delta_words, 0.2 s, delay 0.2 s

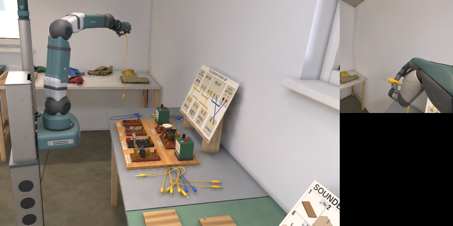R -270 184 1925, -10 68 72, 79 -39 48, 1, tips 19 35 106, 19 56 108, 6 46 63. Base. Camera 755, 2 33 94, 100 -7 0

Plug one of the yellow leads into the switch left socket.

R left 24 down 14 away 65 tipnear 1 ccw 5 tipright 3 close 1t503523485i506478483m500500500 B500500500
